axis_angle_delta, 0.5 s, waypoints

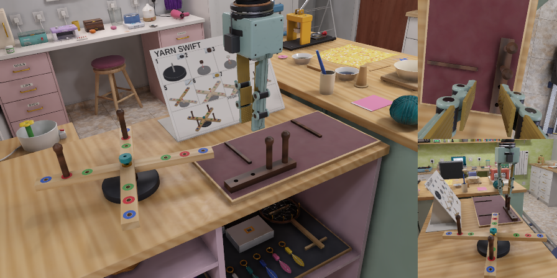R 728 55 173, 2 1 -100, -100 -1 -2, 40. Camera 69 482 555, 79 -37 -49, -46 -88 -8

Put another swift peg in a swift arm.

position: -3.1 -2.8 -4.1; rotation: -0.06 1.00 0.03 0.9
